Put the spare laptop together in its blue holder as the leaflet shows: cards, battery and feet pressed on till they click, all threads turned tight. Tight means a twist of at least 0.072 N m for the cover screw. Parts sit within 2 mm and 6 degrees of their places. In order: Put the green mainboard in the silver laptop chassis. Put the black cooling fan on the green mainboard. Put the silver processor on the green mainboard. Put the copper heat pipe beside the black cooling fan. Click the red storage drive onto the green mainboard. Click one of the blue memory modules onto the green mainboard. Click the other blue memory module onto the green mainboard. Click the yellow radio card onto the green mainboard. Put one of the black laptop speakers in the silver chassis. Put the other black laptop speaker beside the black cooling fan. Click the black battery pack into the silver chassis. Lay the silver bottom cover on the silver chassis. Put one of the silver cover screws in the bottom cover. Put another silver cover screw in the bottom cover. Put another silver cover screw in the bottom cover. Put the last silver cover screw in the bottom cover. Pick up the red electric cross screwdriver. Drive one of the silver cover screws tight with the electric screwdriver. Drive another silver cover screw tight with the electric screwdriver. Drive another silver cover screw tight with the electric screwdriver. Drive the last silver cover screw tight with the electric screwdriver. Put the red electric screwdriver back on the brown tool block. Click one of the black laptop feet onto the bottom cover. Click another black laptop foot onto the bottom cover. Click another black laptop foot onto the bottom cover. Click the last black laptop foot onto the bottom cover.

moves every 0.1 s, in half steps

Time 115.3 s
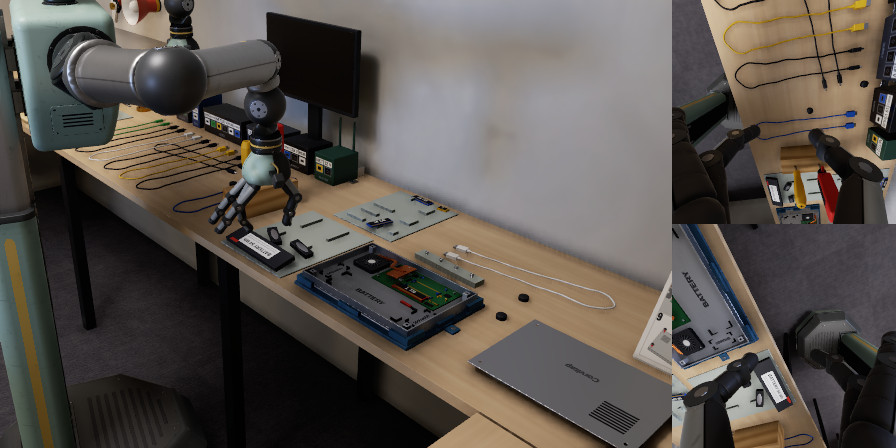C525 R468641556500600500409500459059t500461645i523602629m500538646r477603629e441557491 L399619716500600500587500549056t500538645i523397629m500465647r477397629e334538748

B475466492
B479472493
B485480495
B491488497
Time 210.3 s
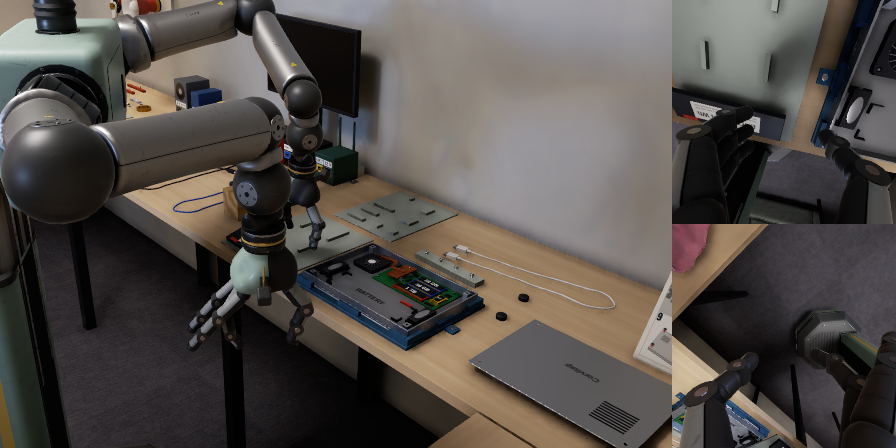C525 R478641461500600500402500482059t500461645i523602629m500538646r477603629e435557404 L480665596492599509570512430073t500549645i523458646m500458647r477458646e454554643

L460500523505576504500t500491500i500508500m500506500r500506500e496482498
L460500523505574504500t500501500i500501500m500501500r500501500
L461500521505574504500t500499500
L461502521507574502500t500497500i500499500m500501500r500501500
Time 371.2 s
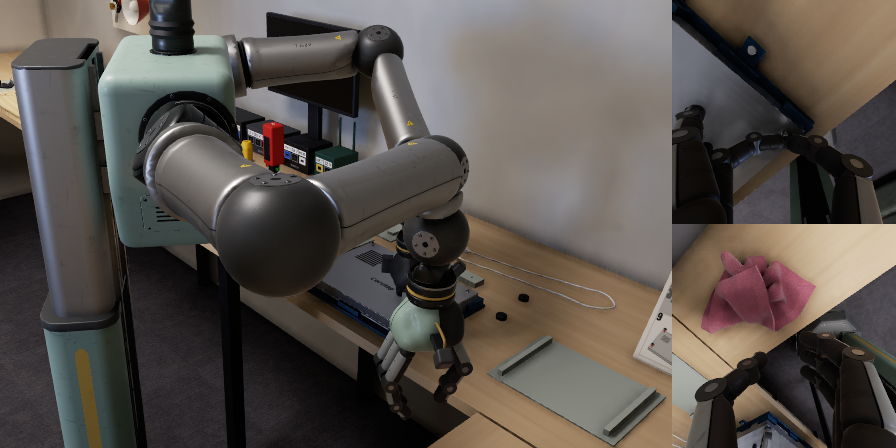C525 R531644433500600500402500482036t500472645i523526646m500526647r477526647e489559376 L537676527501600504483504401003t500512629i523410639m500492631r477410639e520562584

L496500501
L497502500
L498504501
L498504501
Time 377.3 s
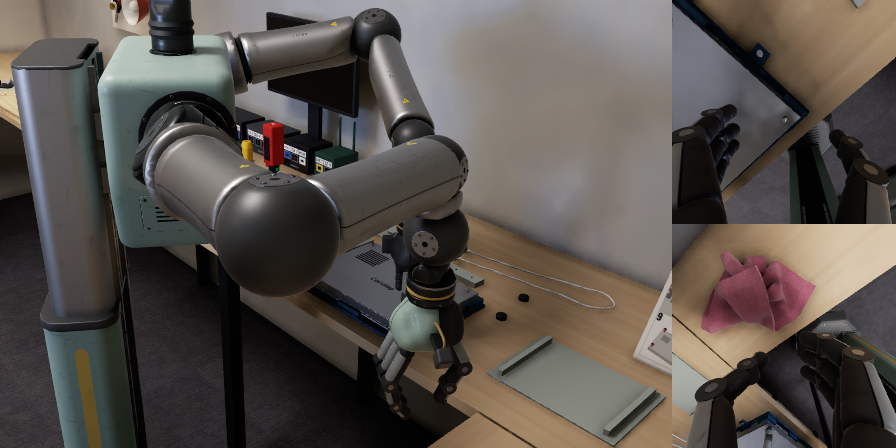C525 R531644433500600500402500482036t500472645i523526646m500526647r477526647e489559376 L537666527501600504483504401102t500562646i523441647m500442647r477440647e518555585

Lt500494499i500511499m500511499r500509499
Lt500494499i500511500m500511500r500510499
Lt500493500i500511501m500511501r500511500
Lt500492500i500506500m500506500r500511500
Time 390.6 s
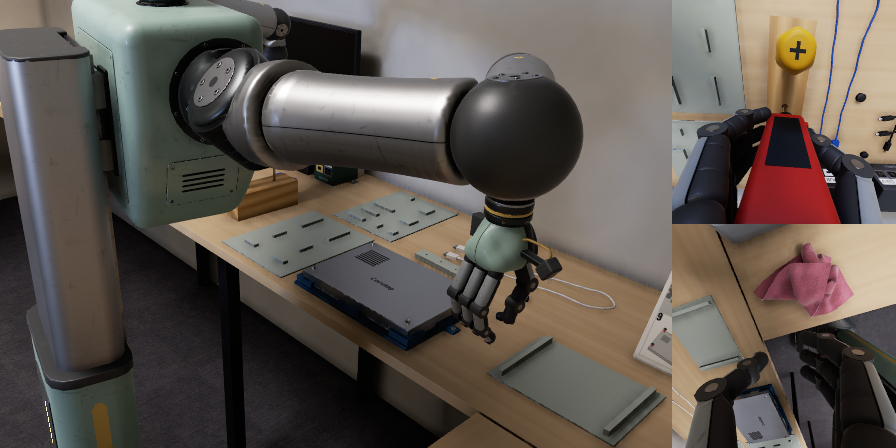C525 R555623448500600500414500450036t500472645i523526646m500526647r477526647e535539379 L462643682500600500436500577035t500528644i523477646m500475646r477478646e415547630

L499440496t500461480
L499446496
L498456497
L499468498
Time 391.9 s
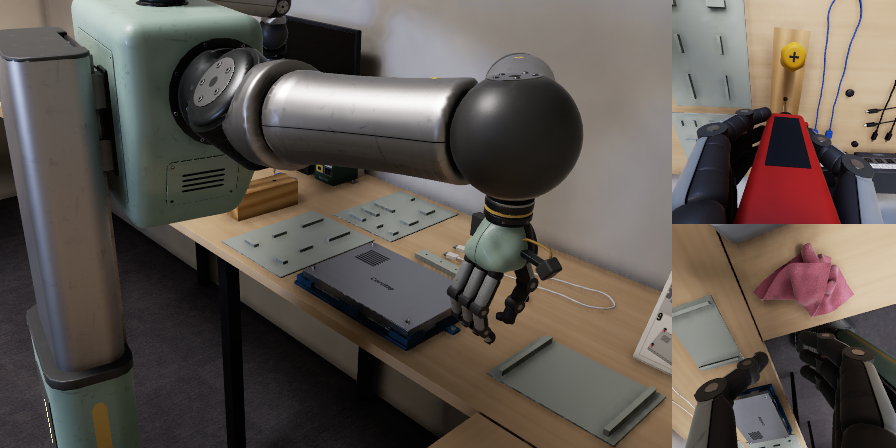C525 R555623448500600500414500450036t500472645i523526646m500526647r477526647e535539379 L463631681500600500436500577035t500528644i523477646m500475646r477478646e413542630

L544500442
L555500429
L560500423
L561502422
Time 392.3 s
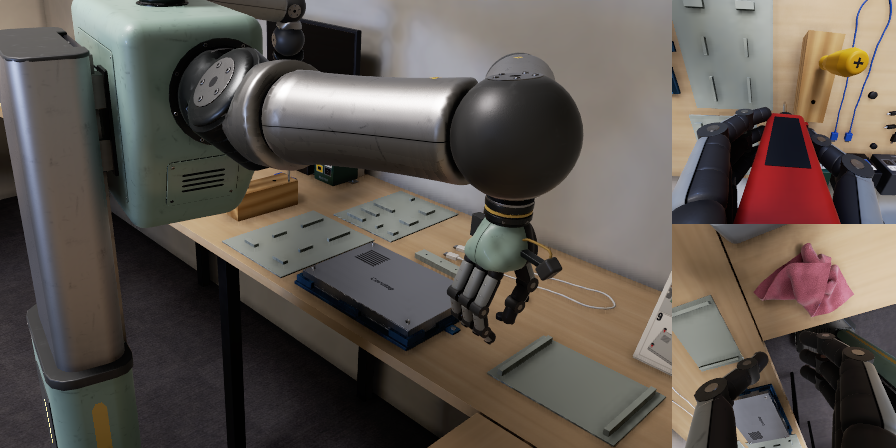C525 R555623448500600500414500450036t500472645i523526646m500526647r477526647e535539379 L474632667500600500436500577035t500528644i523477646m500475646r477478646e414543630

L560502423499500498500
L561502422e536484498
L560502423e545478497
L560502420e549486496
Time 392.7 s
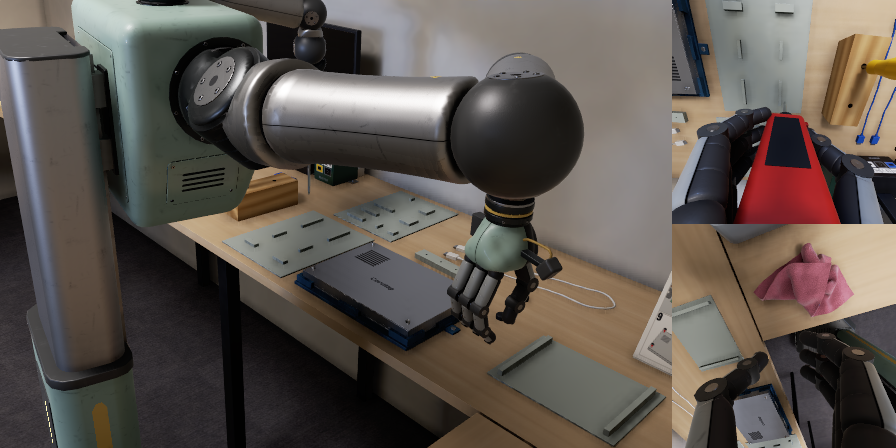C525 R555623448500600500414500450036t500472645i523526646m500526647r477526647e535538379 L488634651500600500436500577035t500528644i523477646m500475646r477478646e420540630

L560504420e554496495
L561502422e555498494
L560502423497500500500e558498491
L558502424e562500489
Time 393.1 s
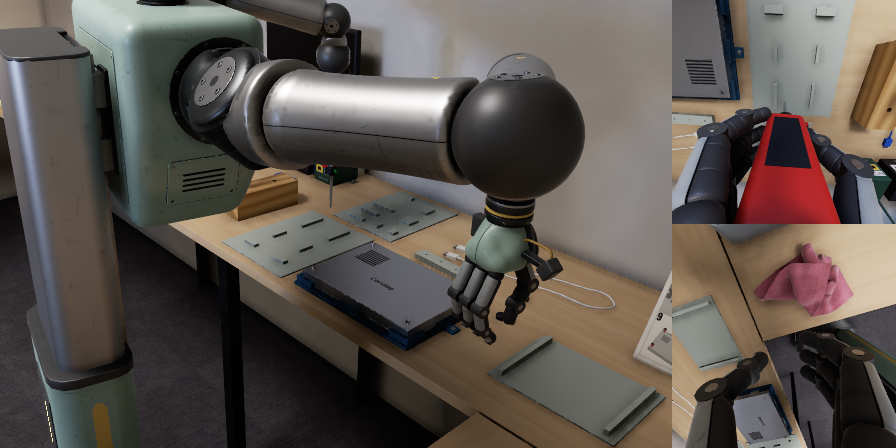C525 R555623448500600500414500450036t500472645i523526646m500526647r477526647e535538379 L501635634500600499436501576035t500528644i523477646m500475646r477478646e432540628

L558502424e562500486
L558504424e562500483
L560508423e567504480
L558508427e568508477
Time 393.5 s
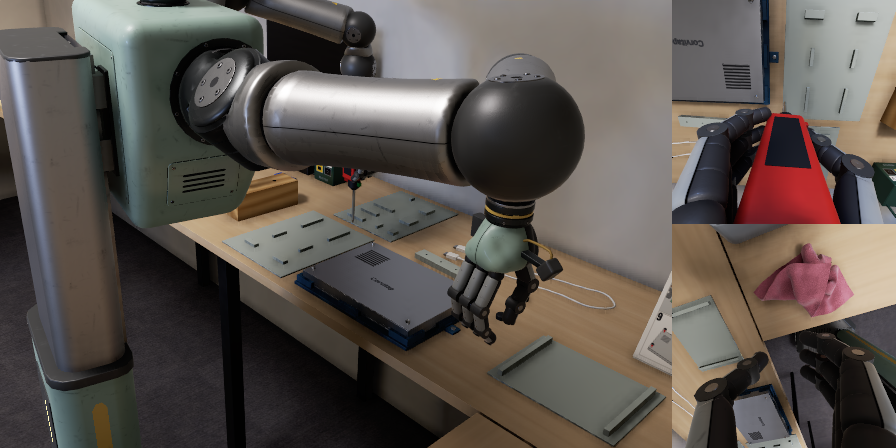C525 R555623447500600500414500450036t500472645i523526646m500526647r477526647e535539379 L515637617500600499436501577035t500528644i523477646m500475646r477478646e445540625

L546508441499500498500e554506479
L530506460
L514500479
hold
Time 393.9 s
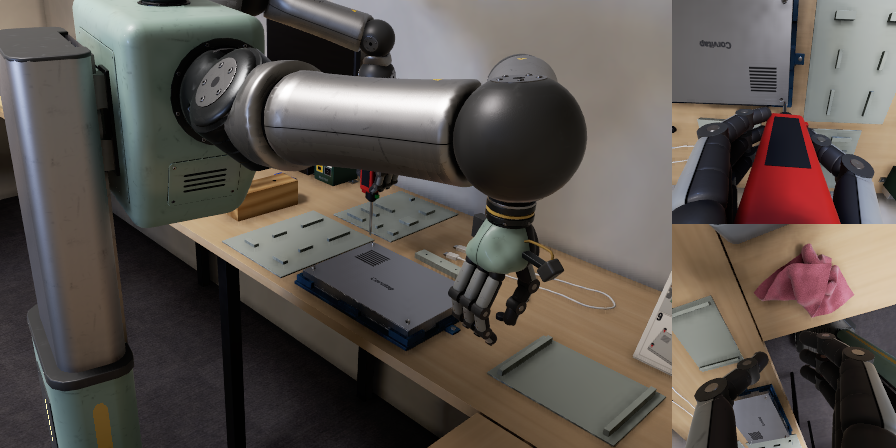C525 R555623447500600500414500450036t500472645i523526646m500526647r477526647e535539379 L523639608500600498436501577035t500528644i523477646m500475646r477478646e454541622

hold
L496498501
hold
hold
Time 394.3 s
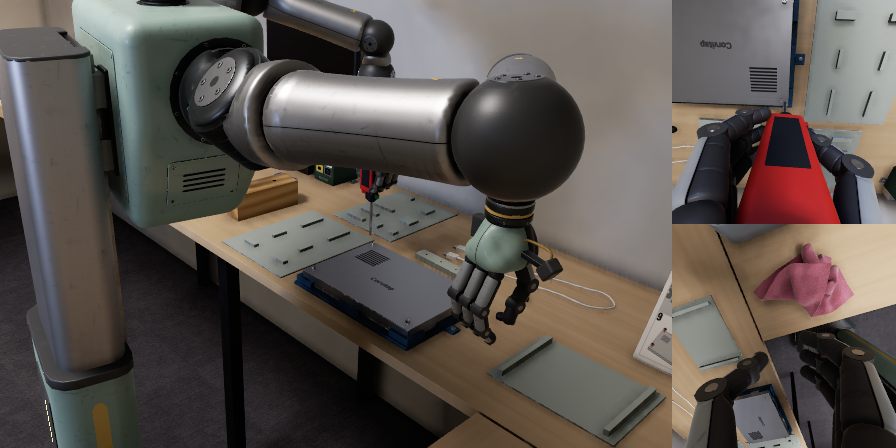C525 R555623447500600500414500450036t500472645i523526646m500526647r477526647e535539379 L523639608501600498436502577035t500528644i523477646m500475646r477478646e454541622

hold
L497496500
hold
L497496502
Lt500462481i500521493m500524491
L496496501
hold
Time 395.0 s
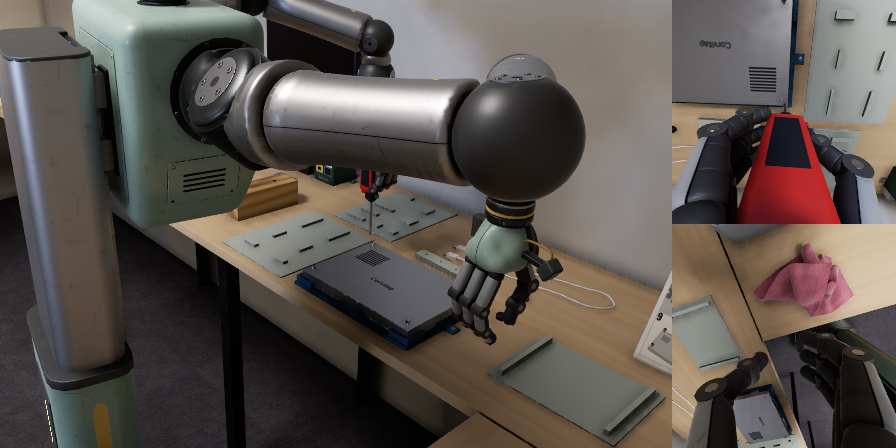C525 R555623447500600500414500450036t500472645i523526646m500526647r477526647e535539379 L522639608501600498436502577035t500528644i523477646m500475646r477478646e454541622

L497496500
L499498498
L505504496
L510510493
L508510494
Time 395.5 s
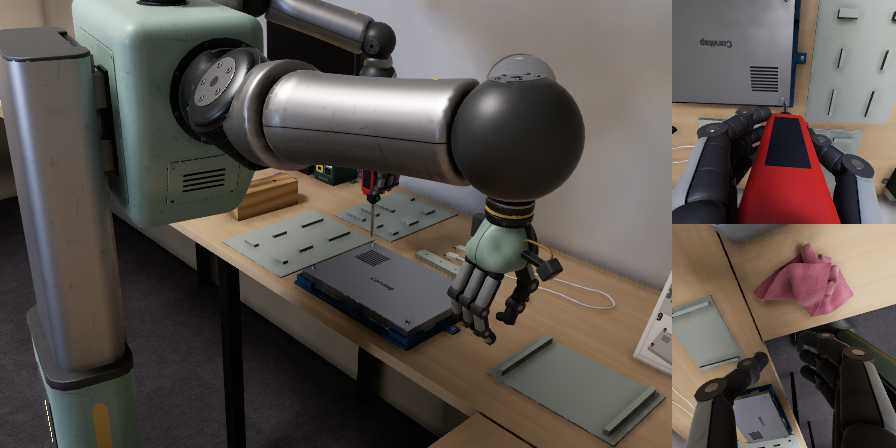C525 R555623447500600500414500450036t500472645i523526646m500526647r477526647e535539379 L524641608501600498436502576035t500528644i523477646m500475646r477478646e455542621

L502508496
hold
hold
hold
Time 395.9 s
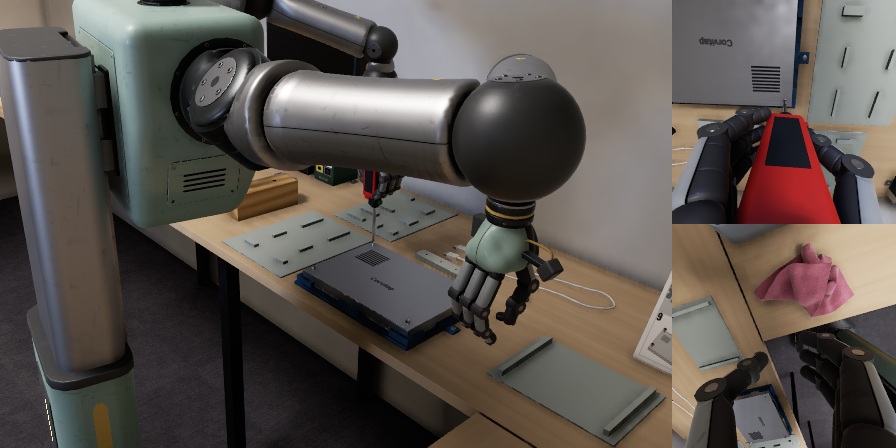C525 R555623447500600500414500450036t500472645i523526646m500526647r477526647e535539379 L524642607501600498436502577035t500528644i523477646m500475646r477478646e456543621

hold
hold
L498498501
L498502501
L497502500
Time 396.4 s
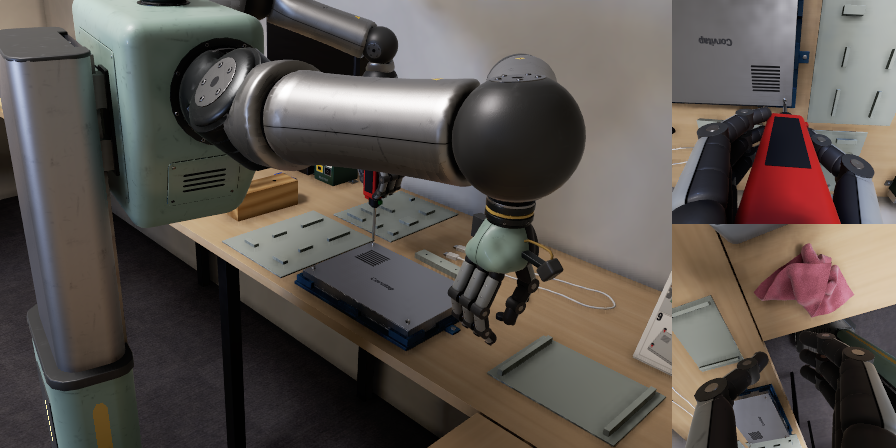C525 R555623447500600500414500450036t500472645i523526646m500526647r477526647e535539379 L524643607501600498436502577035t500528644i523477646m500475646r477478646e456543621

L497502500
L497504500
L497506500
L497506500
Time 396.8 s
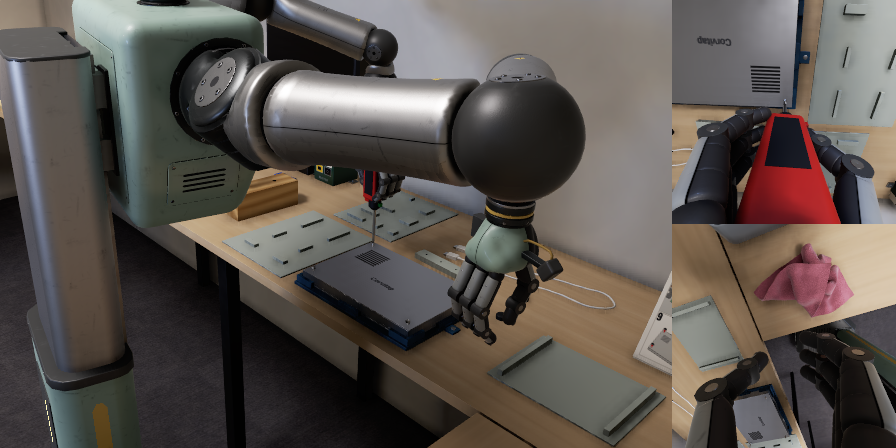C525 R555623447500600500414500450036t500472645i523526646m500526647r477526647e535539379 L524644607501600498436502577035t500528644i523477646m500475646r477478646e456544621

L497508500
L498510501
L497512502
hold
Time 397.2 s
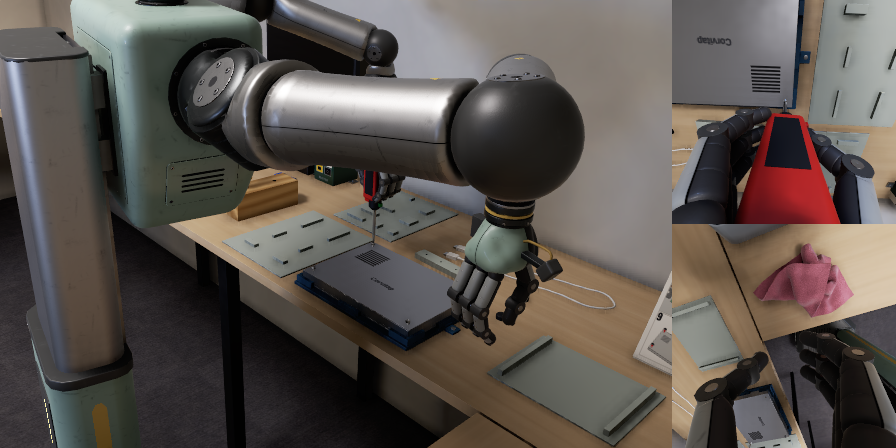C525 R555623447500600500414500450036t500472645i523526646m500526647r477526647e535538379 L525644607501600498436502576035t500528644i523477646m500475646r477479646e457544620

hold
R498498501
hold
L496512501
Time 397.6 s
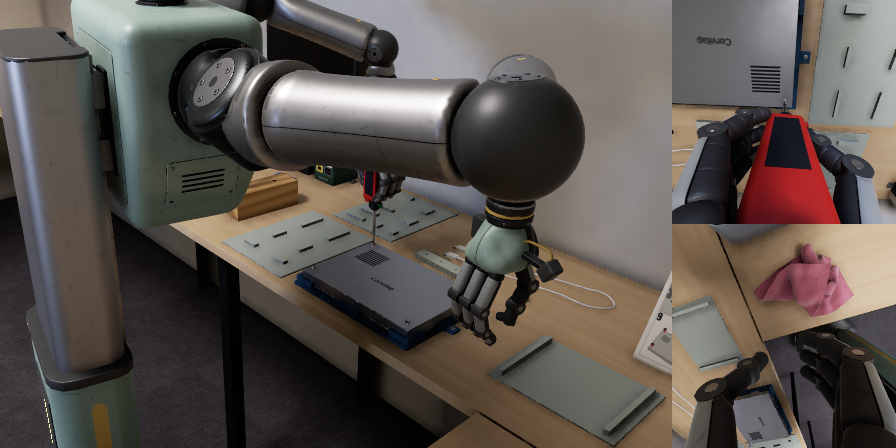C525 R555623447500600500414500450036t500472645i523526646m500526647r477526647e535538379 L525644607500600498436502576035t500528644i523477646m500475646r477479646e457544620

hold
hold
hold
hold
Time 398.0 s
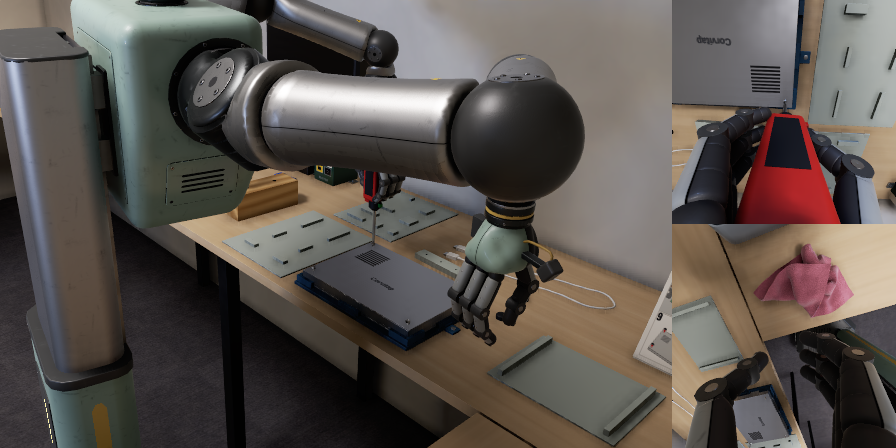C525 R555623447500600500414500450036t500472645i523526646m500526647r477526647e535538379 L525644607500600498436502576035t500528644i523477646m500475646r477479646e457544620

L496512501
hold
hold
hold
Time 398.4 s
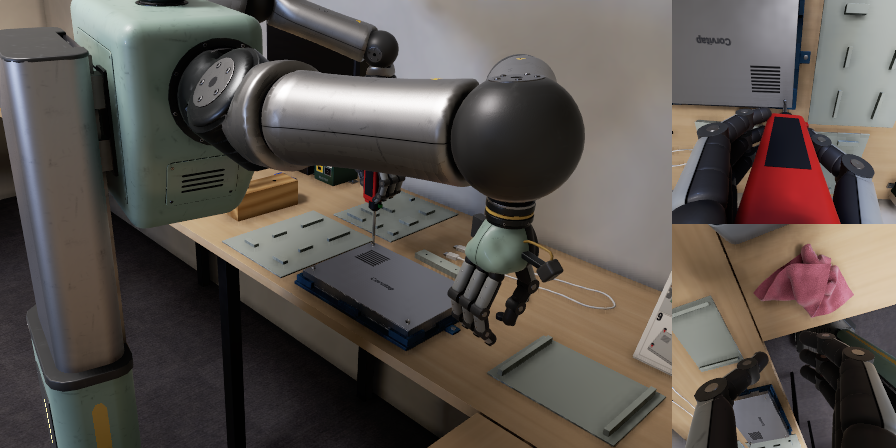C525 R555623447500600500414500450036t500472645i523526646m500526647r477526647e535538379 L525644607500600498436502576035t500528644i523477646m500475646r477479646e457544620

L496512501
hold
hold
hold
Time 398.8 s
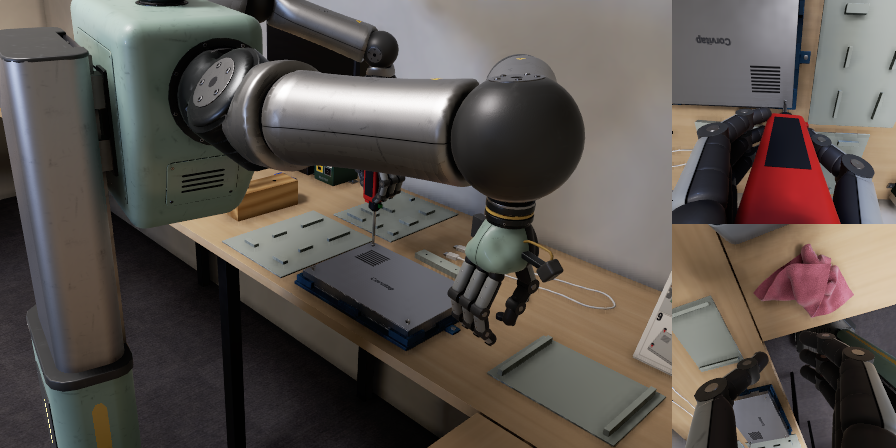C525 R555623447500600500414500450036t500472645i523526646m500526647r477526647e535538379 L525645607500600498436502576035t500528644i523477646m500475646r477479646e457544620

hold
L496512501
hold
hold
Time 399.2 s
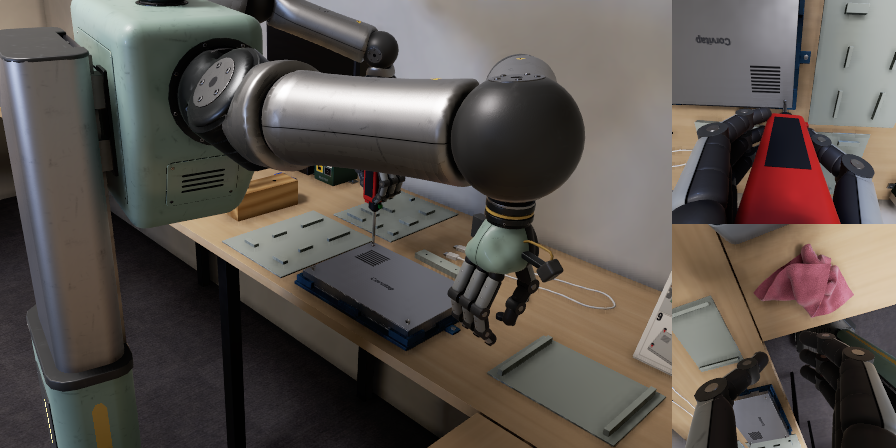C525 R555623447500600500414500450036t500472645i523526646m500526647r477526647e535538379 L525645607500600498436502576035t500528644i523477646m500475646r477479646e457545620

hold
L496512501
hold
L496512501
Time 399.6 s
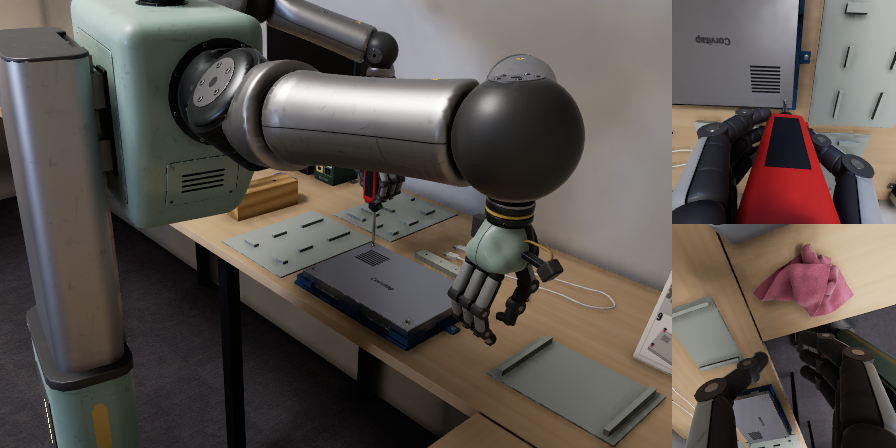C525 R555623447500600500414500450036t500472645i523526646m500526647r477526647e535538379 L525645607500600498436502576035t500528644i523477646m500475646r477479646e457545620

Lm500525490r500520492
hold
hold
L496512501
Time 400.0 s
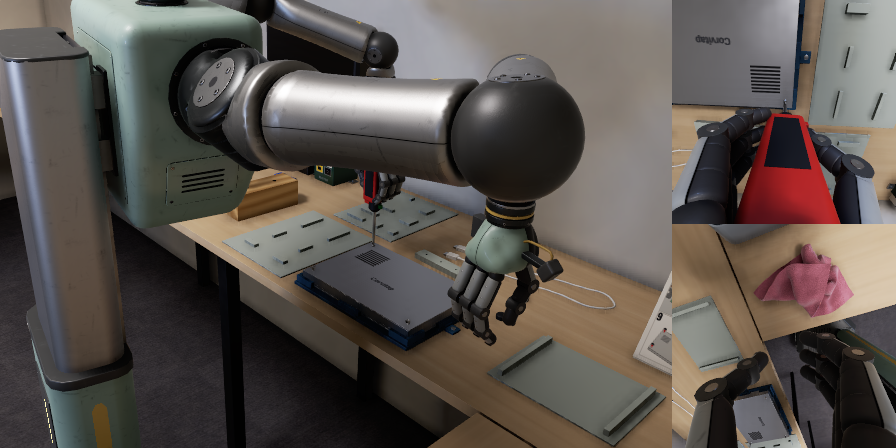C525 R555623447500600500414500450036t500472645i523526646m500526647r477526647e535538379 L525645607500600498435502576035t500528644i523477646m500475646r477479646e457545620

hold
hold
hold
hold
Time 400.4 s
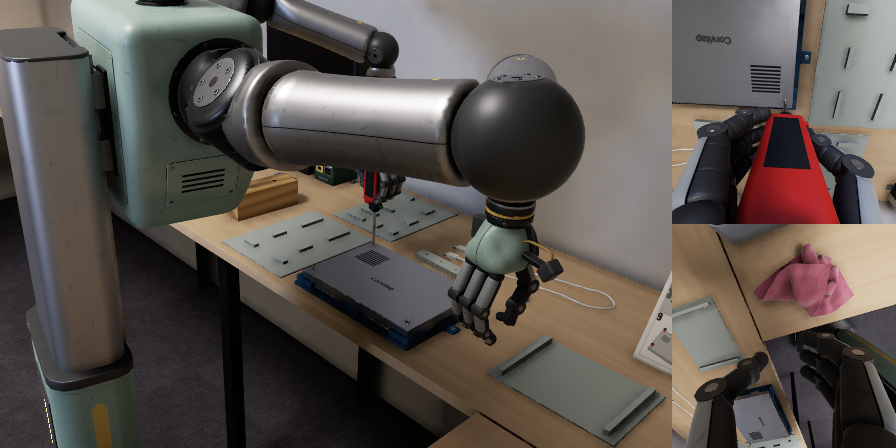C525 R555623447500600500414500450036t500472645i523526646m500526647r477526647e535538379 L525645607500600498434502576035t500528644i523477646m500475646r477479646e457545620

hold
hold
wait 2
L496508501
L496504501
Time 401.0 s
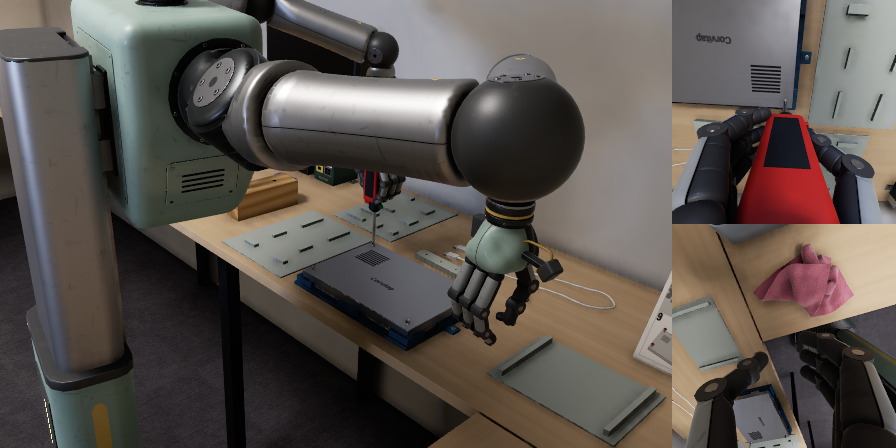C525 R555623447500600500414500450036t500472645i523526646m500526647r477526647e535538379 L525645607500600498434502575035t500528644i523477646m500475646r477479646e457545620

L496500501502502499500
L496498501502498499500
L496496501502494499500
L496496501502494499500
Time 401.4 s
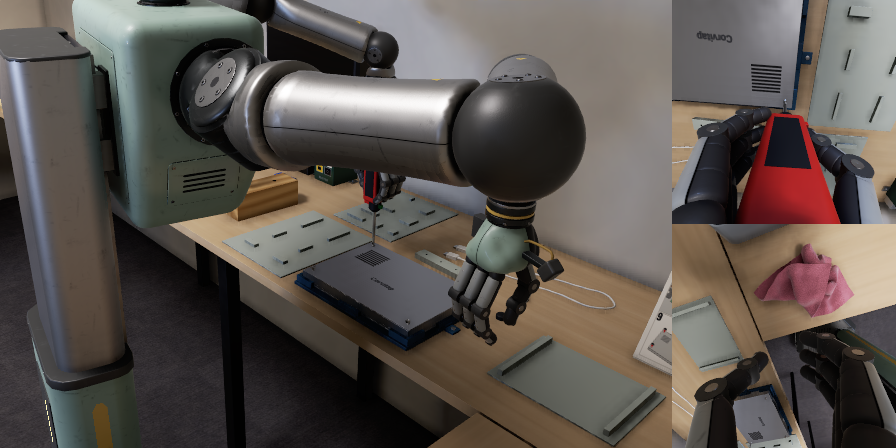C525 R555623447500600500414500450036t500472645i523526646m500526647r477526647e535539379 L525645607500600498432501573035t500528644i523477646m500475646r477479646e457545621

L496496501500496500500
L496494501
L496492501
L497490500502500499500
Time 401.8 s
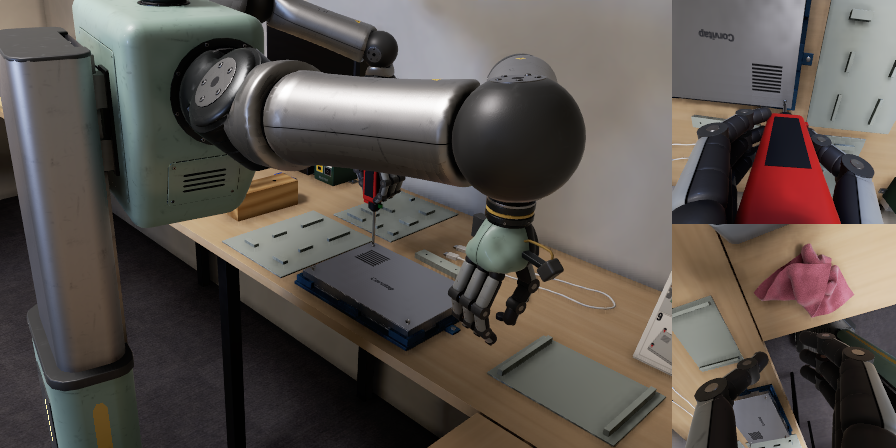C525 R555623447500600500414500450036t500472645i523526646m500526647r477526647e535539379 L524644607501600498431502572035t500528644i523477646m500475646r477479646e456545621

L497488500
L499488498
hold
hold
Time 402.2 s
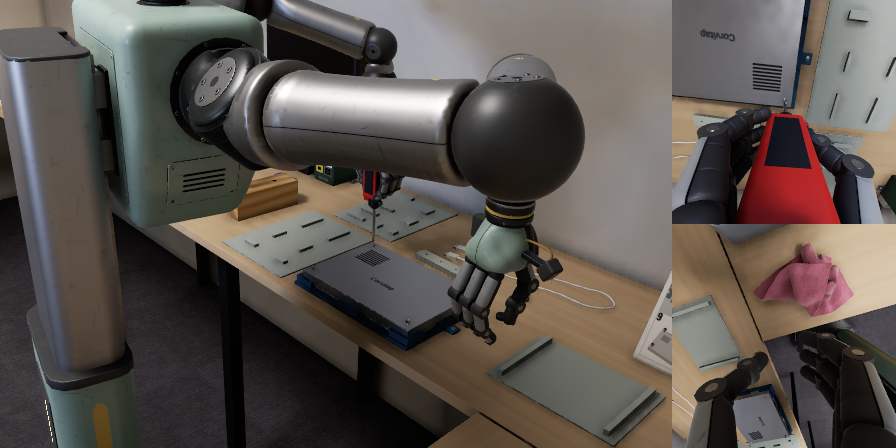C525 R555623447500600500414500450036t500472645i523526646m500526647r477526647e535539379 L524643607501600499431502572035t500528644i523477646m500475646r477479646e456544621

L497496500
hold
L497494500
L497484500
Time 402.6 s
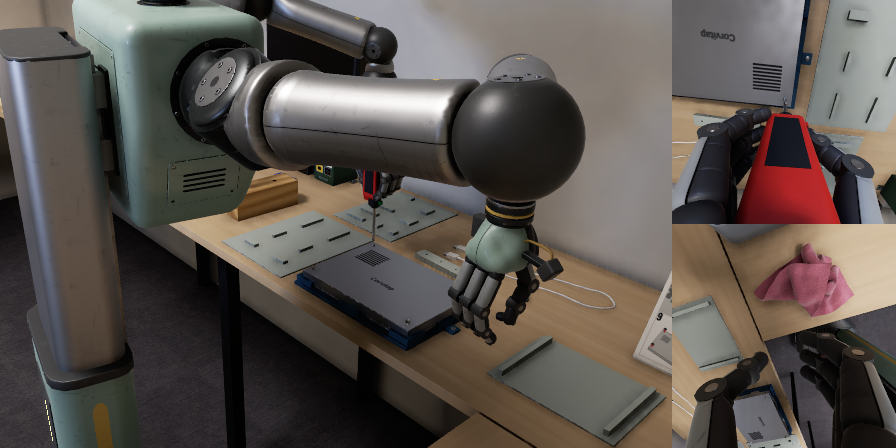C525 R555623447500600500414500450036t500472645i523526646m500526647r477526647e535539379 L524642607501600499431502572035t500528644i523477646m500475646r477479646e456544621

L502472496
L522470473e530472480
L543474448e557466463
L560480433e568478454
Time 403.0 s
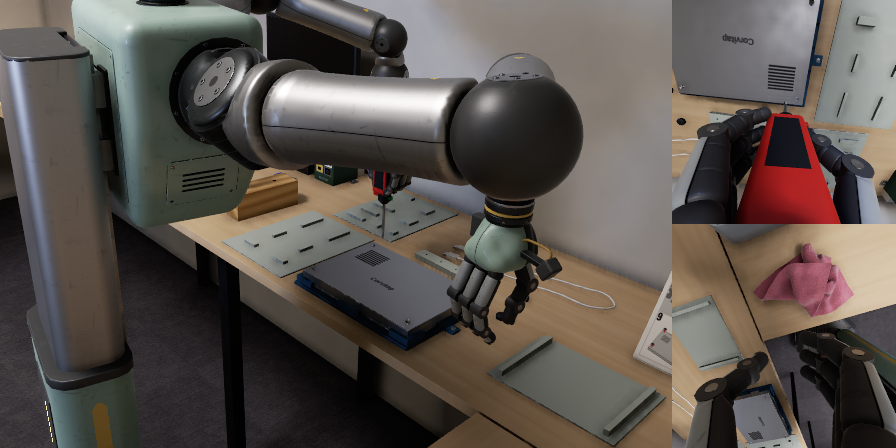C525 R555623447500600500414500450036t500472645i523526646m500526647r477526647e535539379 L531637600501600499431502572035t500528644i523477646m500475646r477479646e461539617

L565488427
L565494427
L563496428
L562496429
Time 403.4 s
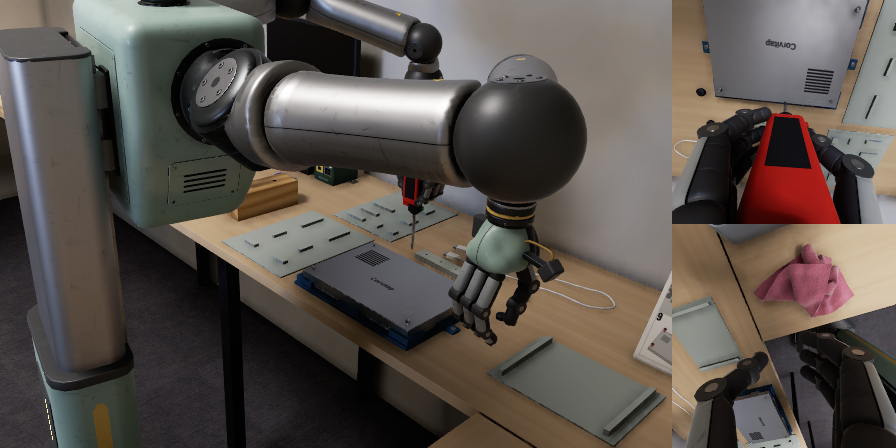C525 R556623447500600500414500450036t500472645i523526646m500526647r477526647e535539379 L544636586501600499430501572035t500528644i523477646m500475646r477479646e476539606

L561498427
L562496429
L562498429e559508419
L562504429e560510406
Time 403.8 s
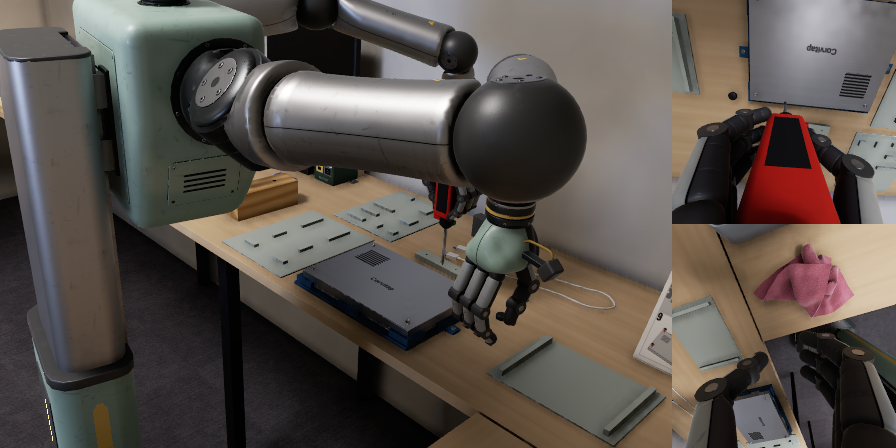C525 R555623447500600500414500450036t500472645i523526646m500526647r477526647e535539379 L561637568501600499431501572035t500528644i523477646m500475646r477479646e490541590

L560508433
L547508445
L533506461
L516502481
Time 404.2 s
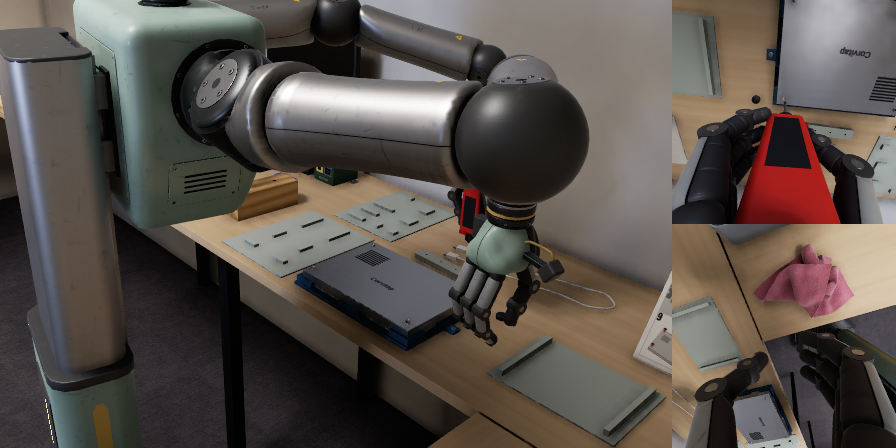C525 R555623447500600500414500450036t500472645i523526646m500526647r477526647e535539379 L571639557501600499431501572035t500528644i523477646m500475646r477479646e499545572

hold
hold
hold
hold
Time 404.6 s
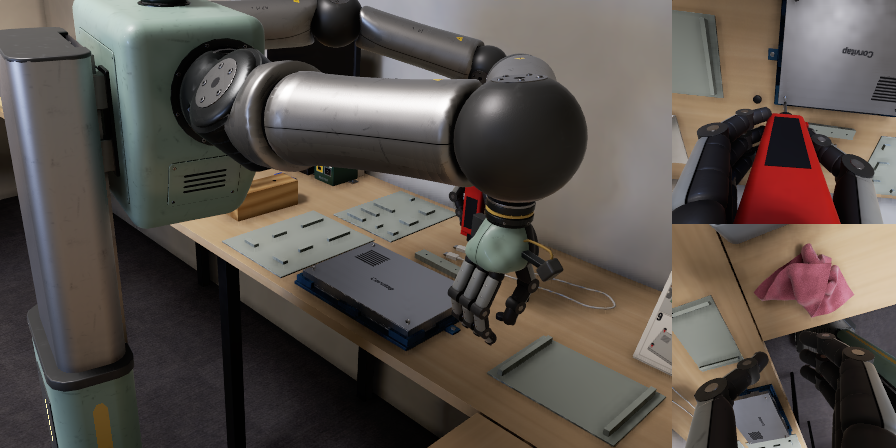C525 R555623447500600500414500450036t500472645i523526646m500526647r477526647e535538379 L571639557501600499431502572035t500528644i523477646m500475646r477479646e499546571

hold
L494500499
L493504500
L494508502
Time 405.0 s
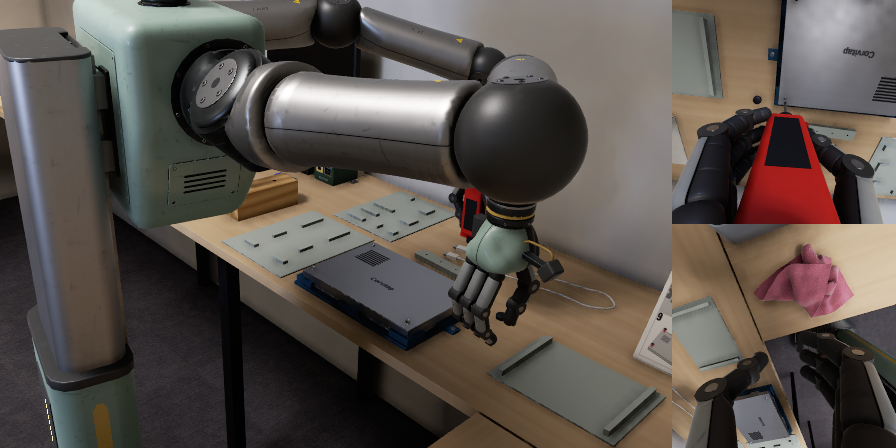C525 R555623447500600500414500450036t500472645i523526646m500526647r477526647e535539379 L571640557501600499431502572035t500528644i523477646m500475646r477479646e499546571

L494508502
hold
hold
Lt500462482i500520494m500526489
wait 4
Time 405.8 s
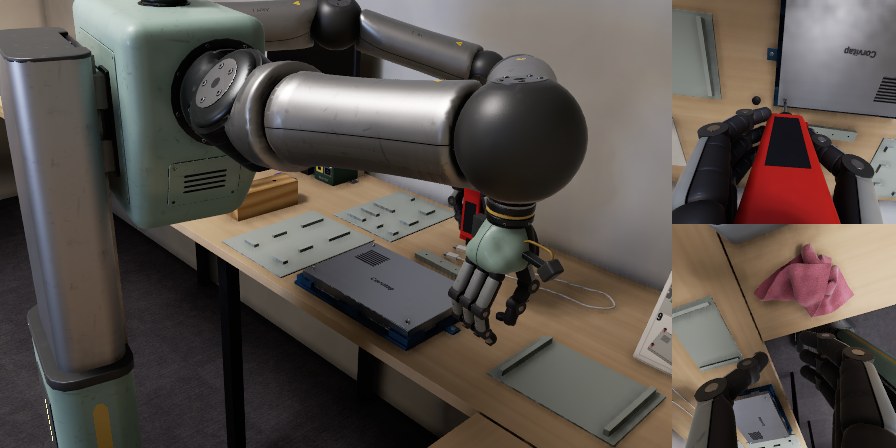C525 R555623447500600500414500450036t500472645i523526646m500526647r477526647e535539379 L570642557501600499431502572035t500528644i523477646m500475646r477479646e499547571

hold
L493496500
hold
L496496501
hold
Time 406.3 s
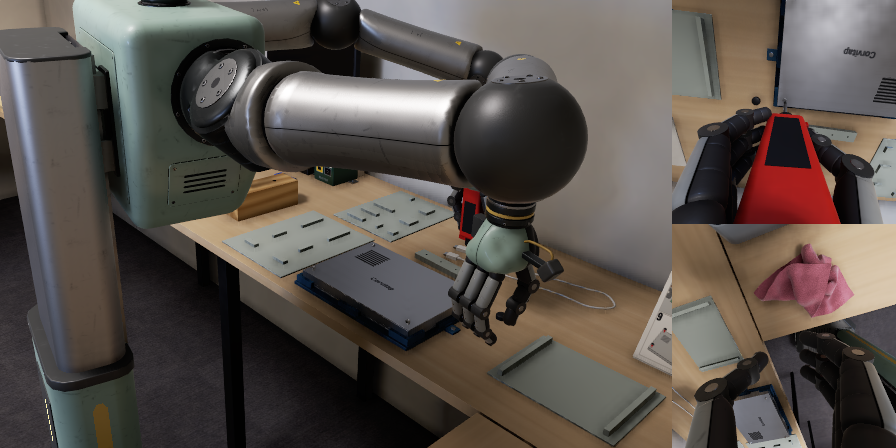C525 R555623447500600500414500450036t500472645i523526646m500526647r477526647e535539379 L570642557501600499431502572035t500528644i523477646m500475646r477479646e499547572

hold
L494496499
L493496498
L493496498
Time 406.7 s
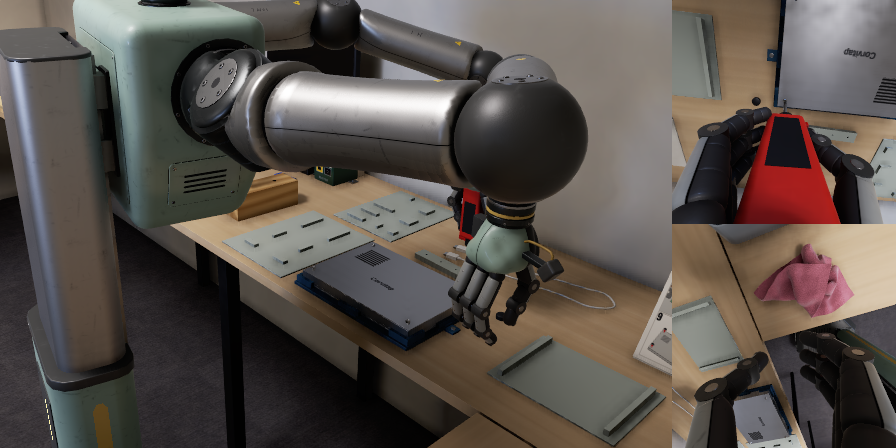C525 R555623447500600500414500450036t500472645i523526646m500526647r477526647e535539379 L570642557501600499431502572035t500528644i523477646m500475646r477479646e499547572

hold
hold
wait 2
L497498500
L498500501
